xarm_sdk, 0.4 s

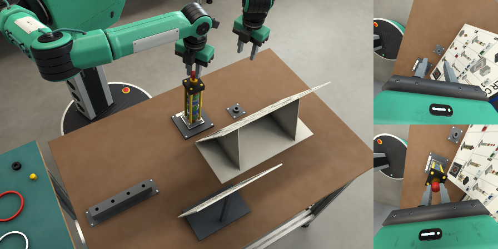R 598 25 284, 0 -1 -100, 98 19 0, 20. L 667 228 270, 1 -1 -100, 100 0 1, 42. Camera 1061 -548 1080, -36 42 -83, 76 65 0
right.set_servo_cartesian([597.8, 24.8, 284.2, -179.7, 0.3, 100.7])
right.set_gripper_position(158)
left.set_servo_cartesian([666.6, 227.8, 269.8, 179.7, 0.3, 89.7])
left.set_gripper_position(327)

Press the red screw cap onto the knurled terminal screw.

right.set_servo_cartesian([598.3, 25.0, 279.8, -179.7, 0.3, 100.7])
right.set_gripper_position(0)
left.set_servo_cartesian([666.6, 227.9, 269.8, 179.7, 0.3, 89.7])
